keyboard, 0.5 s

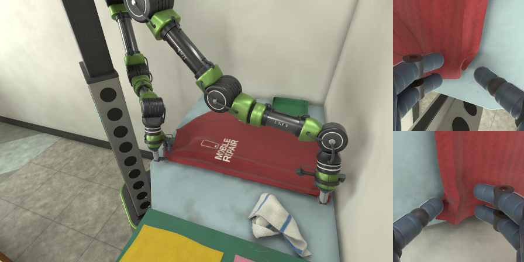R 386 639 479, 22 94 27, 28 -33 90, 30, tips 0 -24 145, 12 23 147, -12 23 146. L -175 639 702, 16 94 30, -32 33 -89, 30, tips 0 24 145, 12 -23 147, -12 -23 147. Base. Camera 676, -4 60 80, 100 6 0

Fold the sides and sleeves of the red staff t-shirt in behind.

R> d1 r38 w3 k7 e1 j1 x1 L> d1 r38 w3 k6 j2 x1
